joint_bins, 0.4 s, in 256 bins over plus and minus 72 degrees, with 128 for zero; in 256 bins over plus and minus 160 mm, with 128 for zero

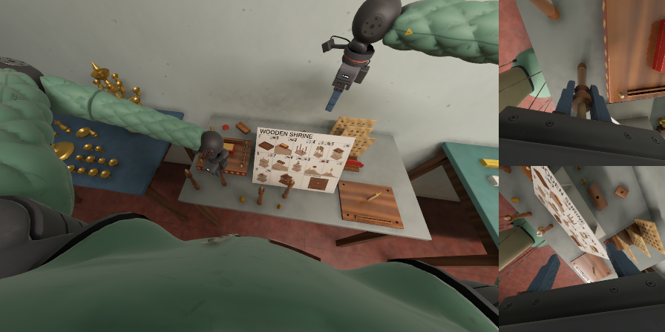R joints 101 52 -97 123 -84 88 2, 640 -191 1231, 0 0 -100, 92 -38 0, 79. L joints 84 53 -121 134 60 -67 -24, 476 202 918, 0 0 -100, 93 -38 0, 25. Torso joints 847. Base. Head 9 59. Camera 131 11 1590, 51 8 -86, 16 -99 0

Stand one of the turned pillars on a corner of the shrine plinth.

128 128 128 128 128 128 128 183 129 129 129 129 130 127 128 0 128 128 128 128 128 128
